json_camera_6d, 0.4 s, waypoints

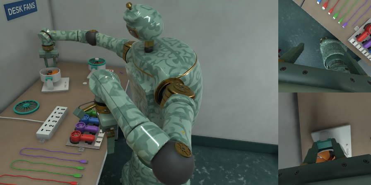R -580 -169 1378, -6 86 51, 97 -7 24, 38. L -111 152 709, -7 85 52, -35 -50 79, 110. Base. Camera 707, 7 -85 -51
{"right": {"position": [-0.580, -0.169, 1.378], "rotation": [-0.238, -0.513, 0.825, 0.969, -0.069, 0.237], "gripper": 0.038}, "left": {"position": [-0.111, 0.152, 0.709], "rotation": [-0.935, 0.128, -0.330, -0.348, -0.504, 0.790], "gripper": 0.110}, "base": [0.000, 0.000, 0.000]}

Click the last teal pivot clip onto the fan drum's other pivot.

{"right": {"position": [-0.580, -0.162, 1.381], "rotation": [-0.238, -0.511, 0.826, 0.969, -0.072, 0.235], "gripper": 0.029}, "left": {"position": [-0.112, 0.152, 0.709], "rotation": [-0.935, 0.128, -0.330, -0.348, -0.504, 0.790], "gripper": 0.110}, "base": [0.000, 0.000, 0.000]}
